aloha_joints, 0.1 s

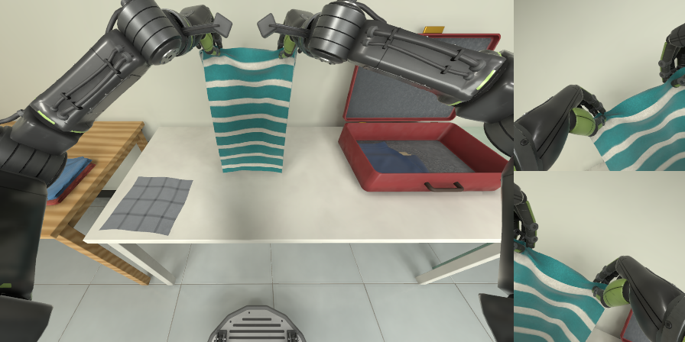R joints 110 32 -88 94 37 -59 79, 650 -67 498, 65 20 -73, 75 0 67, 1, tips 18 43 122, 21 60 126, 4 58 126, -13 52 122, -28 53 109. L joints 91 34 -60 98 31 -66 60, 644 103 506, 67 -19 -71, -73 1 -69, 1, tips 17 -44 122, 22 -60 126, 4 -60 126, -12 -53 122, -28 -55 109. Torso joints 414. Base. Head 0 46. Camera 105 0 625, 69 0 -72, 0 -100 0
[1.586, 0.586, -1.056, 1.708, 0.548, -1.160, 1.043, 0.01, 0.017, -0.044, 0.122, 0.022, -0.060, 0.126, 0.004, -0.060, 0.126, -0.012, -0.053, 0.122, -0.028, -0.055, 0.109, 1.913, 0.557, -1.529, 1.649, 0.648, -1.035, 1.380, 0.01, 0.018, 0.043, 0.122, 0.021, 0.060, 0.126, 0.004, 0.058, 0.126, -0.013, 0.052, 0.122, -0.028, 0.053, 0.109, 0.414, 0.000, 0.000, 0.000, 0.001, 0.801]

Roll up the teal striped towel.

[1.602, 0.571, -1.047, 1.679, 0.537, -1.143, 1.028, 0.00, 0.017, -0.053, 0.119, 0.021, -0.049, 0.122, 0.004, -0.053, 0.123, -0.012, -0.054, 0.122, -0.028, -0.055, 0.109, 1.919, 0.547, -1.518, 1.621, 0.631, -1.020, 1.368, 0.00, 0.017, 0.053, 0.118, 0.020, 0.048, 0.122, 0.004, 0.053, 0.123, -0.013, 0.052, 0.122, -0.028, 0.054, 0.109, 0.414, 0.000, 0.000, 0.000, 0.001, 0.799]
